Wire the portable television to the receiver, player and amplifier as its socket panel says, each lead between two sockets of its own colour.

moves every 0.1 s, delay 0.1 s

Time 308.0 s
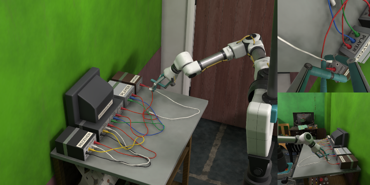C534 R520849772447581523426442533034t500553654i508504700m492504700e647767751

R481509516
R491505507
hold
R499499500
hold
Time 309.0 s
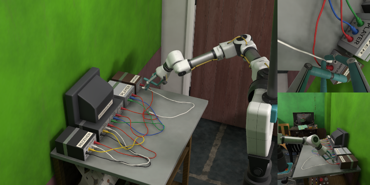C534 R511853780448582523425443533034t500553654i508504700m492504700e637768751

R491498503498499494500
R493498502
R494497501
R496498500
R497499500
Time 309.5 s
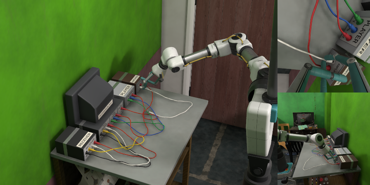C534 R507853782452585520421448533034t500553654i508504700m492504700e630766750

R498499500
hold
hold
hold
hold
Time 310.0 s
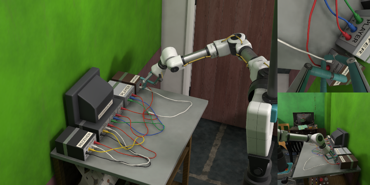C534 R507853782452585521421448534034t500553654i508503700m492503700e629766750

R497498499
R495498500
R495498500
Ri488501496m512501496
Ri488502497m512503497
R498498499i488503497m511504497
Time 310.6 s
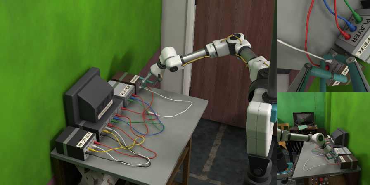C534 R506853782452586520421448534033t500553654i508501699m493501699e628766750

hold
hold
Ri486499495m512499495
Ri482500494m516500494
Ri480502493m520501493
Ri479502493
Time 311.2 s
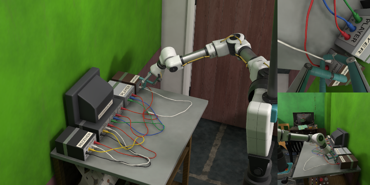C534 R505853782452586520421448534033t500553654i508500699m492500698e628766750

hold
Rm517501494
hold
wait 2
R494497501
R489495503
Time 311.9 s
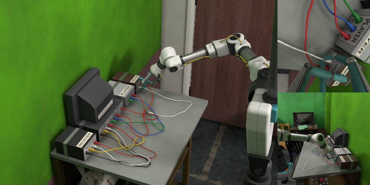C534 R506853782452586520421448534033t500553654i507500698m492500698e628766750

R485494505
R483494505i481505494m518504495
R486495504m517505495
Ri482511496m515510497
R497497500
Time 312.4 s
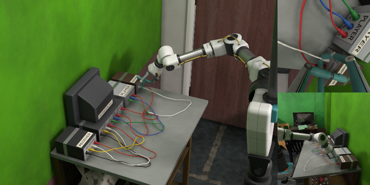C534 R502852783453586520421449534037t500553654i508493696m492493696e623766749

R504498498
R508499497e510500503
R509499496e511497502
R506498497e508499501
Re504500500
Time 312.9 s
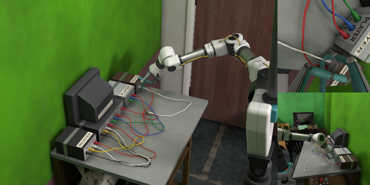C534 R504853783453586520421449534033t500553654i507500698m492500698e626766749

R502497499
hold
hold
Ri507504500m496502500
Ri510506500m494503500
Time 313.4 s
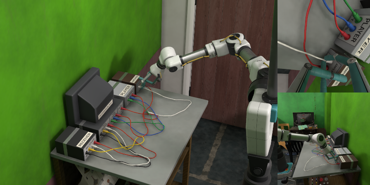C534 R505853782452586520421448533035t500553654i507504699m492504699e627765750

Ri513507499m493503500
Ri507503500m497501500
Ri498499501m501500501
Ri493497501m503500501
hold
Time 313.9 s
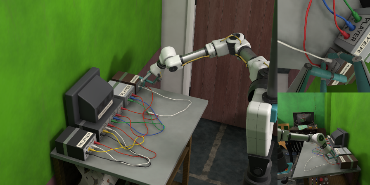C534 R505852783452585521422448534045t500553654i517509699m487506699e627765750

Ri496498500
hold
hold
R503492498
R506486495
R513481483500499501500
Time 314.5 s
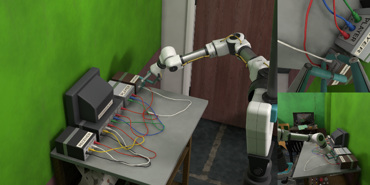C534 R506852783452585521421448534040t500553654i511507699m489507699e628765750

R520480469500497501500
R526485457500495502500
R529492449501493503500
R531497445501492503500
R531499443501490504500
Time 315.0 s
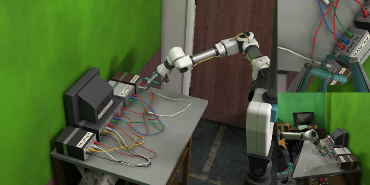C534 R514846768449584518421446528040t500553654i511507699m489507699e640764751

R531499443501489504500
R531500443500489504500
R531501443500489504500
R530503444500490504500
R529508447501492503500
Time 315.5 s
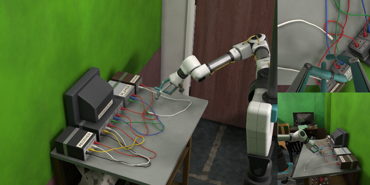C534 R527846743442580511421441516040t500553654i511507699m489507699e656767750

R526512452501494502500
R520513462500496502500
R514511473
R508507485
hold
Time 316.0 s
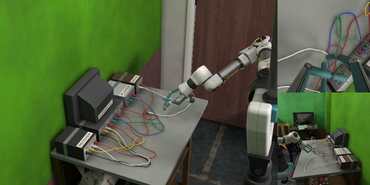C534 R536851727438578508422438510040t500553654i511507699m489507699e663770749

hold
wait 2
Ri492495498m509495498
hold
Ri493496499m507496499
hold
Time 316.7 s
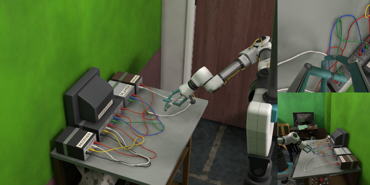C534 R536852726438578507422438510031t500553654i506503698m495503698e664770749

hold
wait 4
R500505499500498500500
R499511500500496500500
R499520501500493500500e498499501
R499524501500492500500
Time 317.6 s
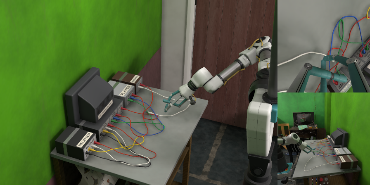C534 R536854726438579506422438508030t500553654i505502699m495502699e664770749

R499522501
R501517499500496500500
R506510498
R511504497501497500500
R519502496500496500500m504498498
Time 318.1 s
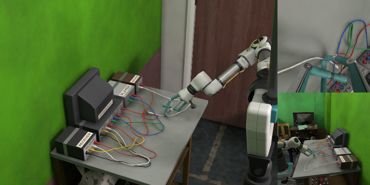C534 R536862726438578501422438502031t500553654i505504699m495504699e662771749

R526501495500494499500i497495498m505494497
R531501494500493499500i495493497m507492496
R533501494500493499500i494490496m508490495
R533501494500493499500i493490496m509489495
R532502494500493499500i492490496m510490495
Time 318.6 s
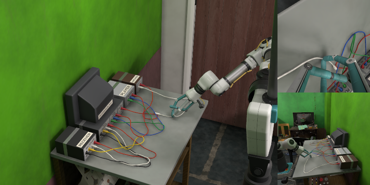C534 R547862724438578496422438494028t500553654i504501698m496501697e672770747

R528503495500494499500i491492496m511492495
R523502495500495499500
R515498497
R507491498
R494482499i499504501m501504501
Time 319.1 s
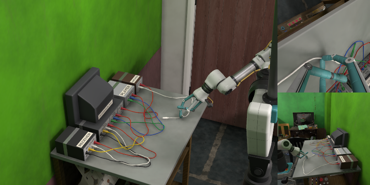C534 R556861722438578491422438488030t500553654i504497697m497497697e683768743

R481474499
R470473499
R464477499
R468484499
R476489499
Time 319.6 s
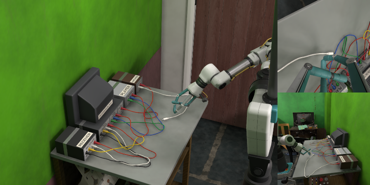C534 R546852723439579491422438488030t500553654i505502699m495502699e678768745

R488493499
hold
R499498499
hold
hold
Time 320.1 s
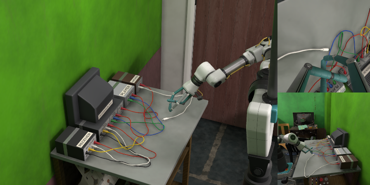C534 R542850723439579491422438488030t500553654i505502699m495502699e672768747

hold
hold
Ri506504501m493505501
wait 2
Rm498501500
hold
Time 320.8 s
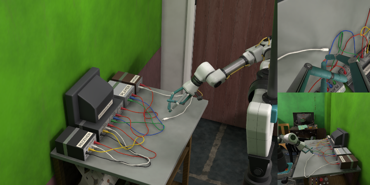C534 R542850723439579491422438488039t500553654i510506700m489506699e672768747

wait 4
R499503498500495500500
R497507496500491500500
R495512496500485500500
R494514495500483500500
R494517495500484500500
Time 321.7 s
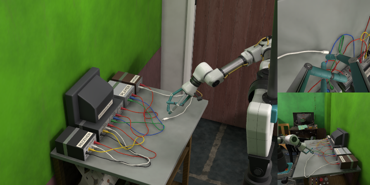C534 R541853722440579486423438482040t500553654i511506700m488506699e671768747

R495519494500488500500
R497519495500493500500
R499515496
R500509497
hold
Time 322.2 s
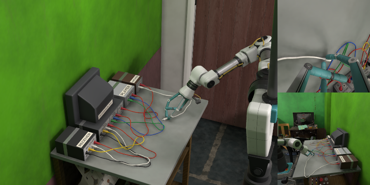C534 R539861720443579476427438470040t500553654i511506700m488506699e665769749

R500500498
hold
hold
hold
Ri492496498m507496499
